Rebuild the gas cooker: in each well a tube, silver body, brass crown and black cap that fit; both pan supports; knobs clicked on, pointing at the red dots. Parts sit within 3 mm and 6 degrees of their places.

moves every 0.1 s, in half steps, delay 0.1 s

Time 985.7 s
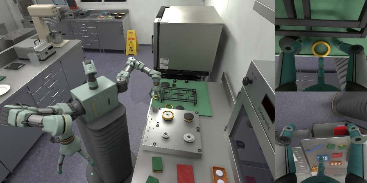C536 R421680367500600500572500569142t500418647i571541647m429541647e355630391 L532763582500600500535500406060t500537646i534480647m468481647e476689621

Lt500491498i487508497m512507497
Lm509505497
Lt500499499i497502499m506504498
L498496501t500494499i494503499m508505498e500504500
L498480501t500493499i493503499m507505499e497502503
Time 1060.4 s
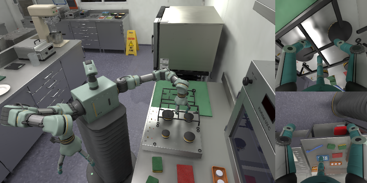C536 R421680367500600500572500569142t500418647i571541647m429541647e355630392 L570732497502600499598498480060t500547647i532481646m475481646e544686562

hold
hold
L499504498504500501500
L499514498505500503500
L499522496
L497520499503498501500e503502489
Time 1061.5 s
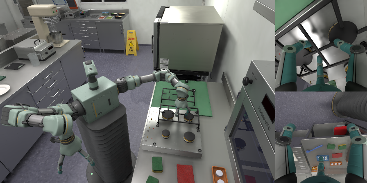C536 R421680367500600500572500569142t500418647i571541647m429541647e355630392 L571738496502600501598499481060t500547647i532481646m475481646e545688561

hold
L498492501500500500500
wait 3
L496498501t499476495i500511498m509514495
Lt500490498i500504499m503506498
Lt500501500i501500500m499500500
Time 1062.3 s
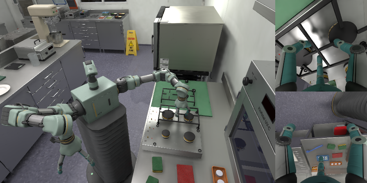C536 R421680367500600500572500569142t500418647i571541647m429541647e355630392 L571738496502600501598498481061t500547647i532480646m476480646e545688561

R496498501 Lt500502500i502499500m497500500
Lt500503500i503499500m496500500
Lt500503500i504499500m496499500
L498498501501500502500t500510499i513494500m482493500
Lt500514500i516492501m472489500
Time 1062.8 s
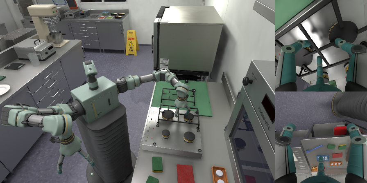C536 R421680367500600500572500569142t500418647i571541647m429541647e355630392 L571738496502600501598499481073t500553647i537478646m470477646e545688561

Lt500510500m477492500
Lt500503500i507496500m489497500
hold
L498496501m501501500
L498492501t500499500
L498478501
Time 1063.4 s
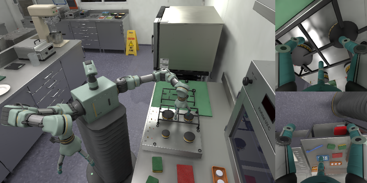C536 R421680367500600500572500569142t500418647i571541647m429541647e355630392 L571738496501600501598499481102t500561647i550471647m449471646e545688561

L497462505t500498500
L501448523t500497500
L505442549
L512452582
L516468610499502498500
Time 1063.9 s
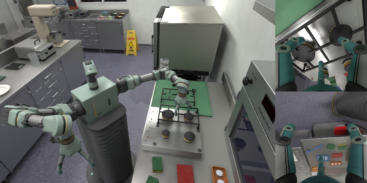C536 R421680367500600500572500569142t500418647i571541647m429541647e355630392 L572729502501600501598499481100t500558647i550471647m449471646e543684565

L521488630
L521500636
L521510638
L521514636499500498500
L521518636
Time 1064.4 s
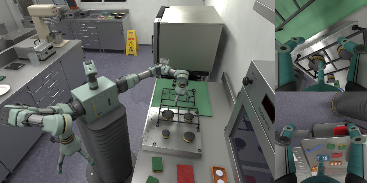C536 R421680367500600500572500569142t500418647i571541647m429541647e355630392 L576729529502600501598498480100t500558647i550471647m449471646e533686583

L521520636
L521522636
L521524636499502498500
L521526630
L519528624
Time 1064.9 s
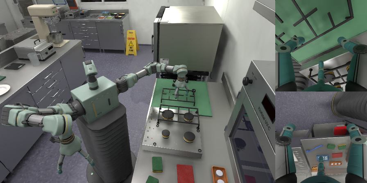C536 R421680367500600500572500569142t500418647i571541647m429541647e355630392 L581734557503600500598497479100t500558647i550471647m449471646e522690596

L516530608e469512527
L512532589e476512518
L508532563
L503526537
L500518519
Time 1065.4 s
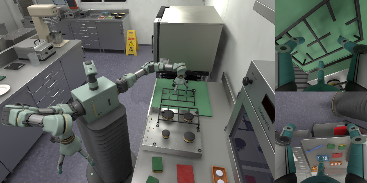C536 R421680367500600500572500569142t500418647i571541647m429541647e355630392 L584741575503600500598497479100t500558647i550471647m449471646e518692601

hold
L499500503499500498500
hold
hold
hold
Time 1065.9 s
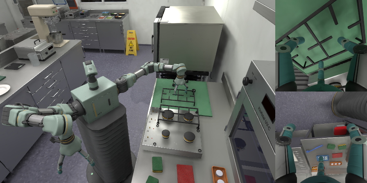C536 R421680367500600500572500569142t500418647i571541647m429541647e355630392 L585743576504600500598496479100t500558647i550471647m449471646e517692601

L496508501
L496522501
L496534501
L498540501500498500500
L498538501
L498532501
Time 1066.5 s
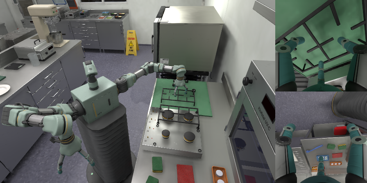C536 R421680367500600500572500569142t500418647i571541647m429541647e355630392 L585750576503600500598497480100t500558647i550471647m449471646e517693602

L496524501500500500500
L496518501
hold
hold
hold
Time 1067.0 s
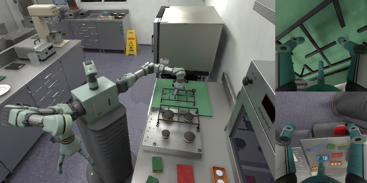C536 R421680367500600500572500569142t500418647i571541647m429541647e355630392 L585754576503600500598497480100t500558647i550471647m449471646e517693602

hold
Lt500492500i493504500m508505500
Lt500489500i489506500m511507500
Lt500490500m511506500
Lt500505500i490506500m511506500
Li490506500m510506500
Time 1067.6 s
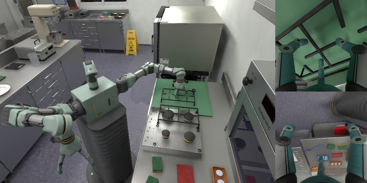C536 R421680367500600500572500569142t500418647i571541647m429541647e355630392 L585754576503600500598497480078t500554647i538478647m463478646e517693602

Li490506500m510506500
Li490506500m510506500
Li489506500m510506500
Li489506500m510506500
Lt500493500i495503498m504503498
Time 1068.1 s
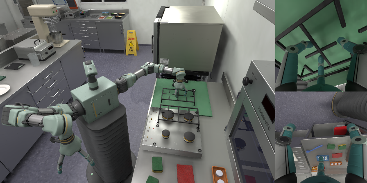C536 R421680367500600500572500569142t500418647i571541647m429541647e355630392 L584754576503600500598497480062t500557647i525485647m474485647e517693602

Lt500479498i483510491m517510491
Lt500465493i470518479m530518479
Lt500458488i464523470m537523471
Lt500459488i473523477m527523478
L497494499t500454484i478526480m523526480
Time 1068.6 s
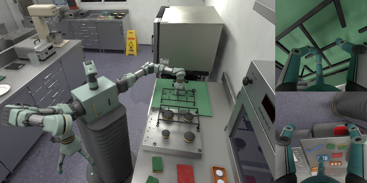C536 R421680367500600500572500569142t500418647i571541647m429541647e355630392 L584754576503600499598497480040t500551646i509486640m490486640e516693602

Li479526481
L497490499t500455485m522526480
L497482499
L497468499t500456485i479527479m521527479
L497450499
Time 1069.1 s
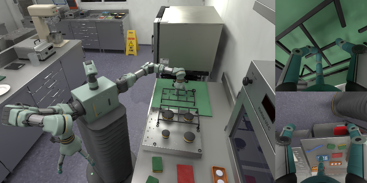C536 R421680367500600500572500569142t500418647i571541647m429541647e355630392 L585753576503600500598497480040t500551646i509486642m490486642e517693602

L496432499i480528479
L494414500i481528479m520528479
L494404494e511490488
L494398481e517488482
L489406459i482528480m518528480e523490480
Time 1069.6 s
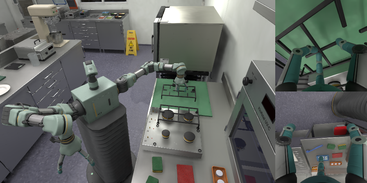C536 R421680367500600500572500569142t500418647i571541647m429541647e355630392 L584738575503600499598497480040t500552646i510487642m490487642e517691601

L486418435
L479436416i483528481m517528481
L478448404
L475458401i484528482m516529481
L476464399
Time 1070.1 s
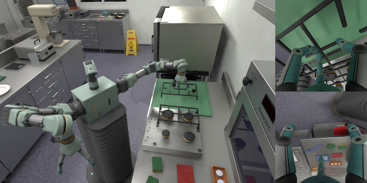C536 R421680367500600500572500569142t500418647i571541647m429541647e355630392 L581725559504600500598496480040t500553646i510488642m490488642e523688596

L474468399i485529482m515529482
L476470399
L475472397i487529483m514529482
L475472397
L475472397
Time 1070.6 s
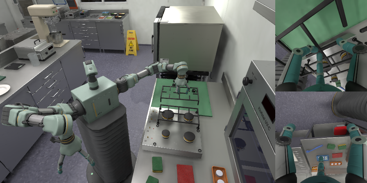C536 R421680367500600500572500569142t500418647i571541647m429541647e355630392 L577721538503600500598497480040t500553646i510489642m490488642e531687587

L473474397
L475476397i488529483m513529482
L475476397
L475478395e537480427
L475478395e535478426
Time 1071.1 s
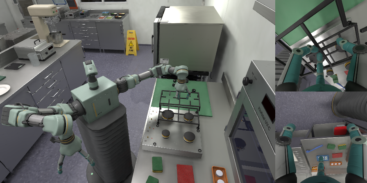C536 R421680367500600500572500569142t500418647i571541647m429541647e355630392 L573717517503600500598497480040t500554646i510489642m490489642e539684574

L475480395e533474420
L475480397e532478416
L475482397e529476413
L473484397e525478414
L473486395e523482409
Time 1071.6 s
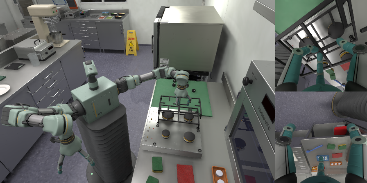C536 R421680367500600500572500569142t500418647i571541647m429541647e355630392 L568715493503600500598497480040t500554646i510489642m490489642e545680558

L473488395e520486405
L475490395
L475494395
L475498397
L475504397t500454484i488528484m513529483
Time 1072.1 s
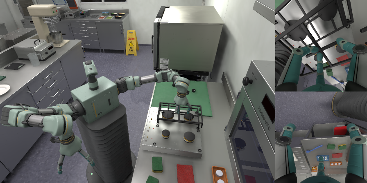C536 R421680367500600500572500569142t500418647i571541647m429541647e355630392 L564715471503600500598497480040t500554646i510489642m490489642e548678539

L476514400
L477524402
L479538414
L482548430
L487554452
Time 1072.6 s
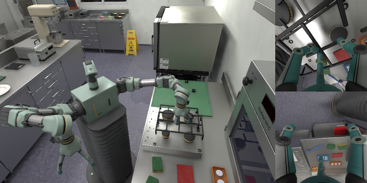C536 R421680366500600500572500569142t500418647i571541647m429541647e355630392 L560723452503600500598497480039t500554646i510490642m490490642e549681521

L491552471
L494544487
L496532495m512528484
L496520499
hold
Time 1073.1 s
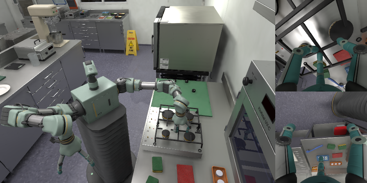C536 R421680367500600500572500569142t500418647i571541647m429541647e355630392 L559732449503600500598497480040t500554646i510490642m489490643e549688518

hold
L499492503
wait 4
L497492505
hold
hold
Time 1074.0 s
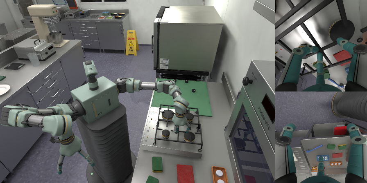C536 R421680367500600500572500569142t500418647i571541647m429541647e355630392 L559732449503600500598497480040t500554646i510490642m489490643e549688518

hold
hold
L497502503501500504500
L495512504501500508500
L495520504
L496520501
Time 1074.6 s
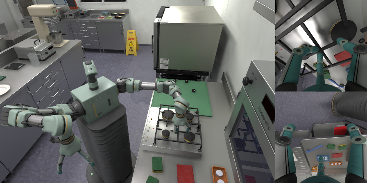C536 R421680367500600500572500569142t500418647i571541647m429541647e355630392 L559735450500600500598500480040t500554646i510490642m489490643e549690519

L497516503
L497510503
hold
hold
hold
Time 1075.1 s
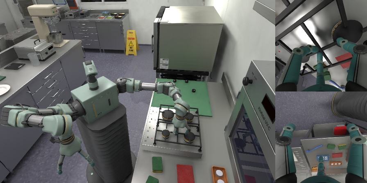C536 R421680367500600500572500569142t500418647i571541647m429541647e355630392 L559738450500600500598500480040t500555646i510489643m490489643e549692519

hold
L498498501t500475496i491512493m510512492
L498496501t500501500i499500500m501500500
Lt500502500i501500500m499500500
Lt500503500i502499500m497499500
Lt500503500i503499500m496499500
Lt500506500i513495501m486495501
Lt500514500i534485502m466485502
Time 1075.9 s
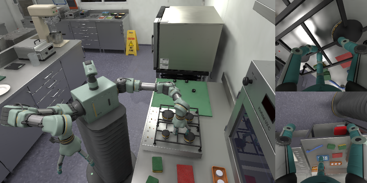C536 R421680367500600500572500569142t500418647i571541647m429541647e355630392 L559738450500600500598500480051t500560646i514487643m485486643e549692519

Lt500509501i535484503m466484503
Lt500503501i525489502m476489502
Lt500496500
Lt500494500i503499500
Lt500493500
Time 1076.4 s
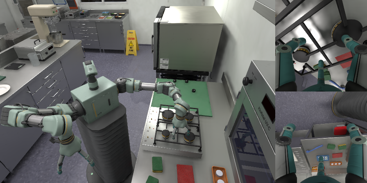C536 R421680367500600500572500569142t500418647i571541647m429541647e355630392 L559738450500600500598500480101t500566646i547472647m453472647e549692519

L499496503t500493500
L499494503t500493500
L499490503t500494500
L499488503
L499482503
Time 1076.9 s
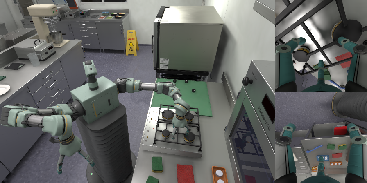C536 R421680367500600500572500569142t500418647i571541647m429541647e355630392 L559737450500600500598500480095t500557646i548472647m452472647e549691519

L497472503
L496470501
L496476501
hold
hold
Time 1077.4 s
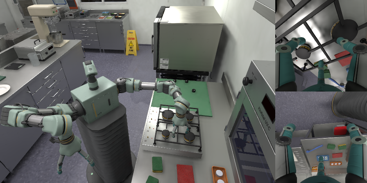C536 R421680367500600500572500569142t500418647i571541647m429541647e355630392 L558733450500600500598500480094t500555646i548472647m452472647e549689518

hold
hold
hold
L501480508t500493500i493504500m507504500
L504464518t500490500i490506500m510506500
L513452542t500490500i490506500m510506500
